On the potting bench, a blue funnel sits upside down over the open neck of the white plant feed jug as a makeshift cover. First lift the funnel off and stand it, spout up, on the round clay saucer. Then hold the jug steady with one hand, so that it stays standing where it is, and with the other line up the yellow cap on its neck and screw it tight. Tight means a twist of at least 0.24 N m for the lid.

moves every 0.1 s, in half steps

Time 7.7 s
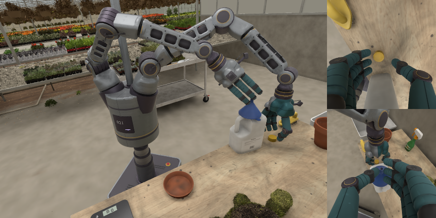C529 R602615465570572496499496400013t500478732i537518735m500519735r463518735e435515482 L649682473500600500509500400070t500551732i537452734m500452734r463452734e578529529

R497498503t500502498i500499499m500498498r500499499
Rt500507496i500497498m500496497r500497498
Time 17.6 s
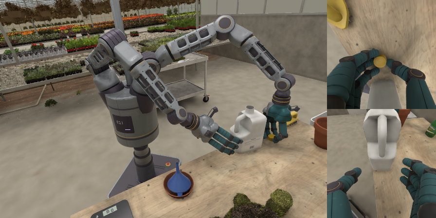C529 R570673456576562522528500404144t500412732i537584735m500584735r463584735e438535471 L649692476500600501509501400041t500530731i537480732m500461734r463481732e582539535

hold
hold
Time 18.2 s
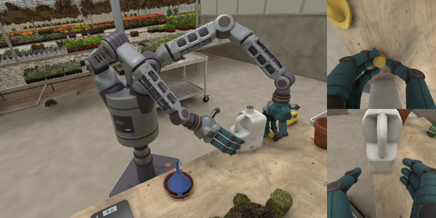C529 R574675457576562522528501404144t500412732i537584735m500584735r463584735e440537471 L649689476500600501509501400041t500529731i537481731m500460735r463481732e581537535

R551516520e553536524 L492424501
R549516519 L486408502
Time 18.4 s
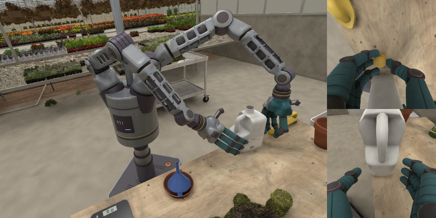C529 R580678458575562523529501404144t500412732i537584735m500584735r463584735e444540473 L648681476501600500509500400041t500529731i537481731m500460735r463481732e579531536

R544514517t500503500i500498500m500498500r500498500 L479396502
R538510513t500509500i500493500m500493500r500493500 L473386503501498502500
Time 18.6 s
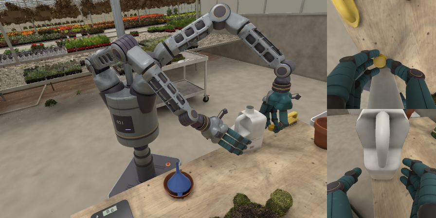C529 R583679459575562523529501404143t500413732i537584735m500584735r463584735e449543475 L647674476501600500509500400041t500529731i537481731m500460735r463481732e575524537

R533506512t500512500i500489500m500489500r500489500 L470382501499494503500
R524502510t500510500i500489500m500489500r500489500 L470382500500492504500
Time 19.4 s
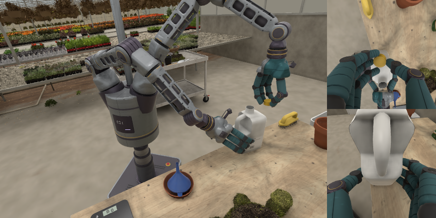C529 R590681461576562522528500404114t500428732i537573735m500570735r463567735e453547477 L631626475502600499524499403041t500529731i537481731m500460735r463482732e550491536

Rt500506500i500491500m500492500r500493500 L416426496502488506500
Rt500514499i500490499m500489499r500489499 L396458495502488504500
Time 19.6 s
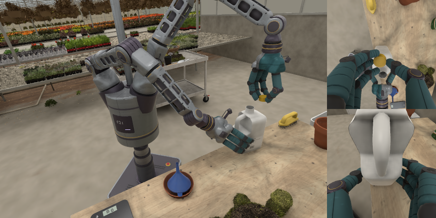C529 R590681461576562522527500404111t500429732i537570735m500568735r463565735e453547478 L622621474502600500528499404041t500529731i537481731m500460735r463482732e541483532

Rt500515499i500491499m500489499 L387484495502490504500
Rt500517498i500488499m500486499r500487499 L393498497500490504500
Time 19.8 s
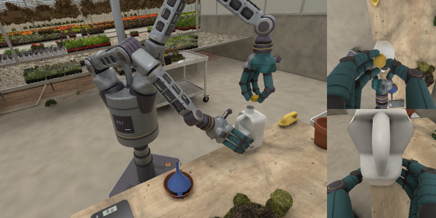C529 R590681461576562522528500404110t500430732i537569735m500568735r463565735e453547478 L610621473502600500532499405041t500529731i537482731m500460735r463482732e530476526

L404500498500490504500
Rt500517499 L420498501500490504500
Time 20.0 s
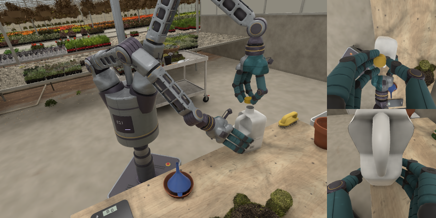C529 R590681461576562522527500404109t500430732i537569734m500567735r463564735e453547478 L602622472502600500536499407041t500529731i537481731m500460735r463482732e520471517

L434498501502492504500e452488442
L449494502502494504500e473494472
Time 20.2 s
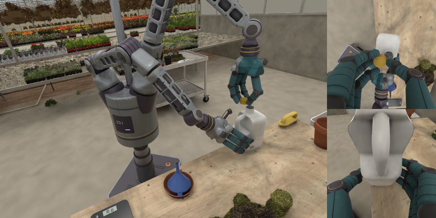C529 R590681461576562522527500404109t500430732i537569734m500567735r463564735e453547478 L598622472502600500538499408041t500529731i537481731m500460735r463482732e511470507

L460494503500496504500e492498492
L478496509e509502505
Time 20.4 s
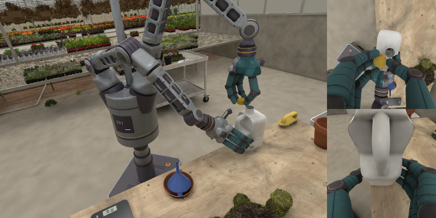C529 R590681461576562522527500404109t500430732i537568735m500567735r463564735e453547478 L594622471502600500540499408041t500529731i537481731m500460735r463482732e507469503

Le519504516
hold
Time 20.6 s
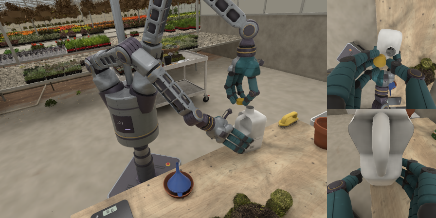C529 R590681461576562522527500404109t500430732i537568735m500567735r463564735e453547478 L593622472501600500540499408041t500529731i537481731m500460735r463482732e507469503

L496494506501500502500
Li500503499m500521494r500501500
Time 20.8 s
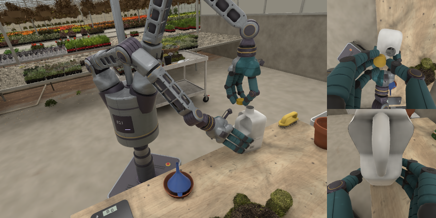C529 R590681460576562522527500404109t500430732i537568735m500567735r463564735e453547478 L593622472500600500540500408041t500529731i537482731m500460735r463482732e508469503

hold
L493494505
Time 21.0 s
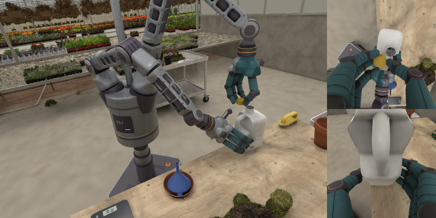C529 R590681461576562522527500404109t500430732i537568735m500567735r463564735e453547478 L593622472500600500540500408041t500529731i537482731m500461735r463483732e508469504

hold
hold
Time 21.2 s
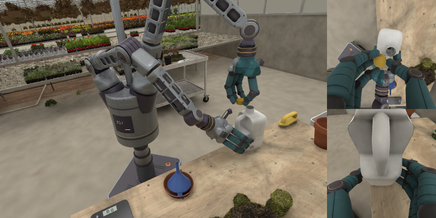C529 R590681461576562522527500404109t500430732i537568735m500567735r463564735e453547478 L593622472500600500540500408041t500530731i537482731m500461735r463483732e508469503

L503494501
L512494493
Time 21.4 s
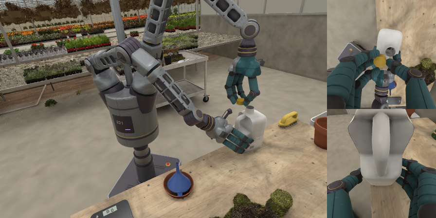C529 R590681461576562522527500404109t500430732i537568735m500567735r463564735e453547478 L593622471500600500540500408041t500530731i537482731m500461735r463483732e508469504

L524494486
L531494481e598526607
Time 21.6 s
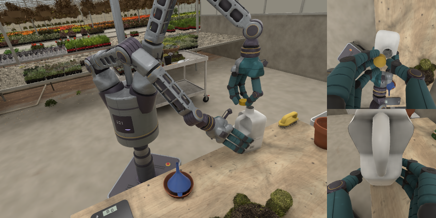C529 R590681460576562522527500404109t500430732i537568735m500567735r463564735e453547478 L596623469500600501540501408041t500530731i537482731m500461735r463483732e514470510

L532498483e593532594
L524502484
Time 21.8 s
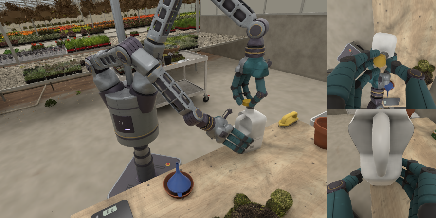C529 R590681461576562521527500404109t500430732i537568735m500567735r463564735e453547478 L601623467500600501540501408041t500530731i537482731m500461735r463483732e523473519

L514506488
L506504493497500499500
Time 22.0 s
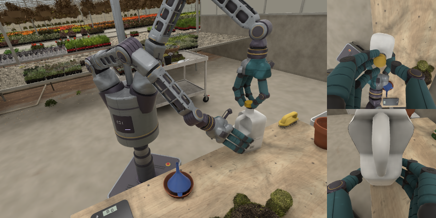C529 R590681460576562522527500404109t500430732i537568735m500567735r463564735e453547478 L602624465499600501540501408041t500530731i537482731m500461735r463483732e528475523

L503500501
hold
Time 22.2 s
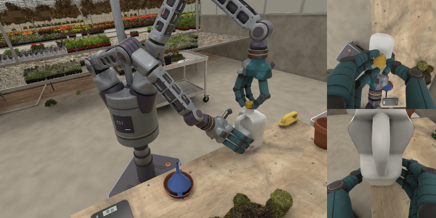C529 R590681461576562522527500404109t500430732i537568735m500567735r463564735e453547478 L603624465500600501540501408041t500530731i537482731m500461735r463483732e529476524

hold
hold
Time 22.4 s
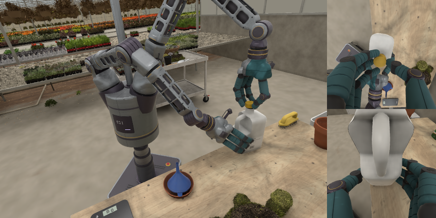C529 R590681461576562522527500404109t500430732i537568735m500567735r463564735e453547478 L603624465500600500540500408041t500530731i537482731m500461735r463483732e529476524

hold
hold
L496494506
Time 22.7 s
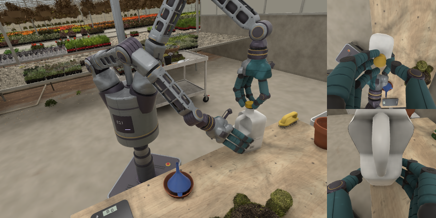C529 R590681461576562522527500404109t500430732i537568735m500567735r463564735e453547478 L603624465500600500540500408041t500530731i537482731m500461735r463483732e529475524

L497492508
hold
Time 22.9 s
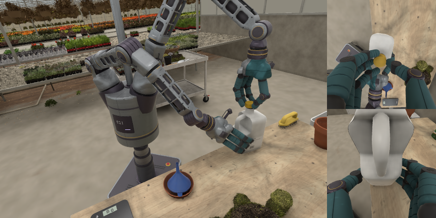C529 R590681461576562522527500404109t500430732i537568735m500567735r463564735e453547478 L603624465500600500540500408041t500530731i537482731m500461735r463483732e529475523

hold
hold
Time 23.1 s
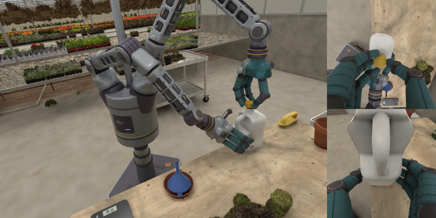C529 R590681461576562522527500404109t500430732i537568735m500567735r463564735e453547478 L603624465500600500540500408041t500530731i537482731m500461735r463483732e528475523

L498498505
L497502503
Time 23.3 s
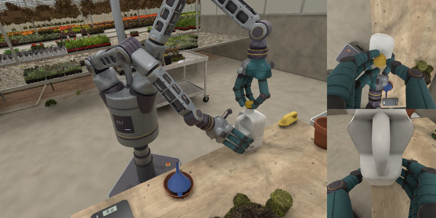C529 R590681461576562522527500404109t500430732i537568735m500567735r463564735e453547478 L603624465500600500540500408041t500530731i537482731m500461735r463483732e529475523

L499506503500496500500
L499506503500490500500
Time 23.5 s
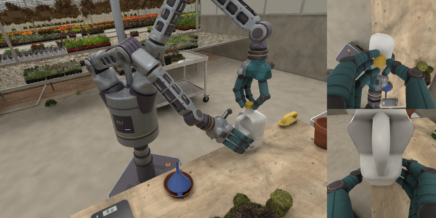C529 R590681461576562522527500404109t500430732i537568735m500567735r463564735e453547478 L603626465500600500542500409041t500530731i537482731m500461735r463483732e530476524

L499506503500484500500
L498504505500480500500
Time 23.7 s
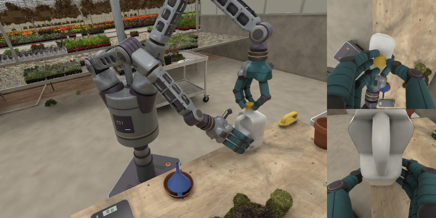C529 R590681461576562522527500404109t500430732i537568735m500567735r463564735e453547478 L603626465500600501547501412041t500529731i537482731m500461735r463483732e531477524

L498504505500478500500
L498504505500478500500
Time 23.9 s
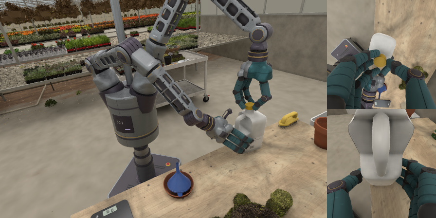C529 R590681461576562522527500404109t500430732i537568735m500567735r463564735e453547478 L603627465500600501554501416041t500529731i537483731m500461735r463483732e531477524

L499500507498482501500i500501500m500522493
L496496506498486501500
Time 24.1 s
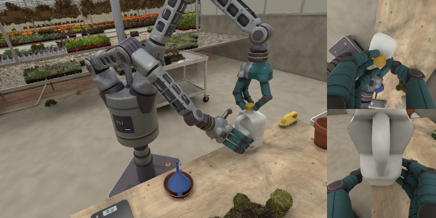C529 R590681461576562522527500404109t500430732i537568734m500567735r463564735e453547478 L604628465500600500559500419041t500530732i537483731m500461735r463483732e532477524

L496496506500492500500
L495498504500496500500
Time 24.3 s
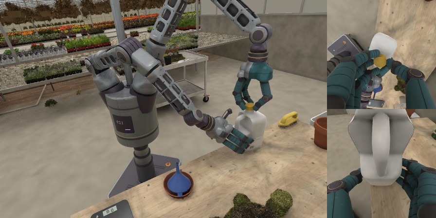C529 R590681461576562522527500404109t500430732i537568735m500567735r463564735e453547478 L604628465500600500561500421040t500530732i537483731m500461735r463483732e531477524

L496498506
L496498506
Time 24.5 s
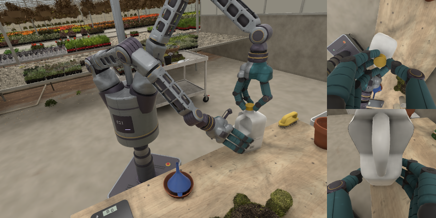C529 R590681461576562522527500404109t500430732i537568735m500567735r463564735e453547478 L604628465500600500561500421040t500530732i537483731m500461735r463483732e532477524

hold
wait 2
L495498504
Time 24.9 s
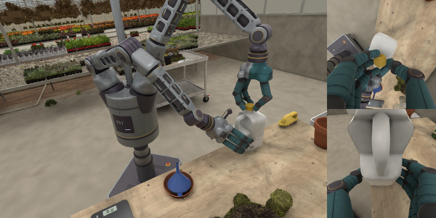C529 R590681461576562522527500404109t500430732i537568735m500567735r463564735e453547478 L604628465500600500561500421040t500530732i537483731m500461735r463483732e532477524

L497500503
L498500505
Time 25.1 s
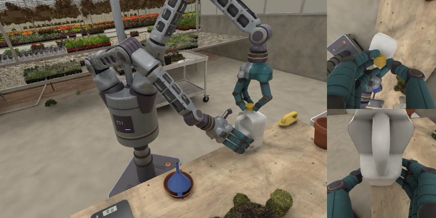C529 R590681461576562522527500404109t500430732i537568735m500567735r463564735e453547478 L604628465500600500561500421040t500530732i537483731m500461735r463483732e532477524

L497500503
L497500503
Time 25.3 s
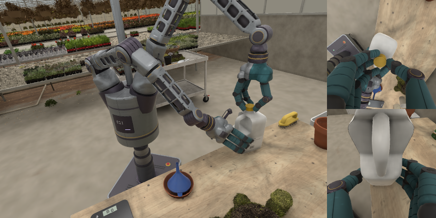C529 R590681461576562522527500404109t500430732i537568735m500567735r463564735e453547478 L604629465500600500561500421040t500530732i537483731m500461735r463483732e533478524

hold
L495498504
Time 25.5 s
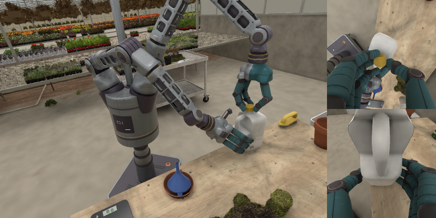C529 R590681461576562522527500404109t500430732i537568734m500567735r463564735e453547478 L604629465500600500561500421040t500530732i537483731m500461735r463483732e533478524

L496498506
hold
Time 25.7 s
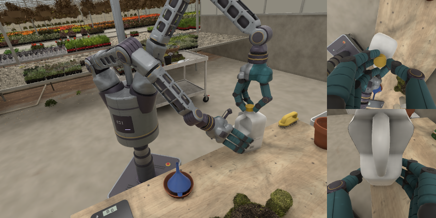C529 R590681461576562521527500404109t500430732i537568734m500567735r463564735e453547478 L604629465500600500561500421040t500530732i537483731m500461735r463483732e533478524

R499496507
L497498503
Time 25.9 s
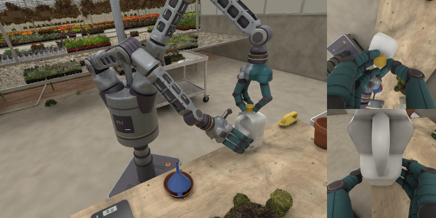C529 R590681461576562521527500404109t500430732i537568734m500567735r463564735e453547478 L604630465500600500561500421040t500530732i537483731m500461735r463483732e533478524

hold
hold
